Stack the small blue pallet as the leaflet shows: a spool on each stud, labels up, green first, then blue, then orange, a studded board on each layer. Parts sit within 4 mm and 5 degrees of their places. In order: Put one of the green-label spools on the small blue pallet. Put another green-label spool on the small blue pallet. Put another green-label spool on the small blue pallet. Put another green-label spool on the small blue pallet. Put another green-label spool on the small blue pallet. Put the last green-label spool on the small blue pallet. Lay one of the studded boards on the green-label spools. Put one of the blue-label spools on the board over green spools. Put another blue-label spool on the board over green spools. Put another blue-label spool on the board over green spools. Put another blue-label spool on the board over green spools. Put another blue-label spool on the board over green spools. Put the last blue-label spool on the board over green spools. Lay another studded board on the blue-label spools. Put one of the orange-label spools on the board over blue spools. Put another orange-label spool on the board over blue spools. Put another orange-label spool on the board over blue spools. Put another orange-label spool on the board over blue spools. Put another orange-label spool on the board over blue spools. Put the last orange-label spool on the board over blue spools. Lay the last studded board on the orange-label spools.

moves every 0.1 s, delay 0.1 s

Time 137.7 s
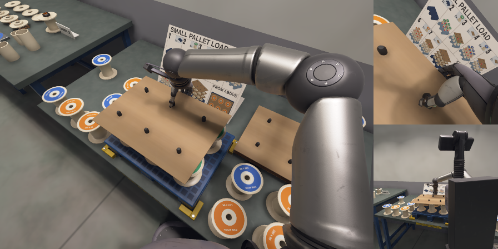C555 R492612355474595483546528584063t513501604i517581605m503572605r489574602e551543298

R500496499499500501500
hold
hold
hold
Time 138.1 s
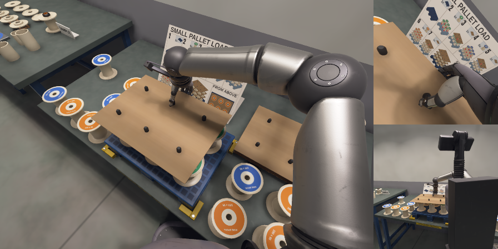C555 R492611355473595483546529584063t513501604i517581605m503572605r489574602e552543297

hold
R502499497499500501500
R505499495
R509499493500500502500
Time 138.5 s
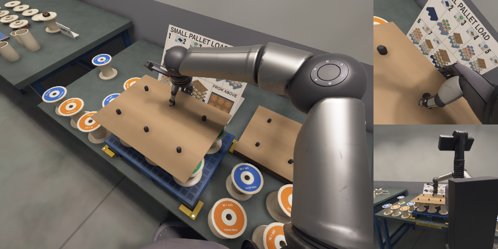C555 R492611355473595483546529584063t513501604i517581605m503572605r489574602e552543297

R511498492
R511498491500500502500
R510499491500500502500
R507500493
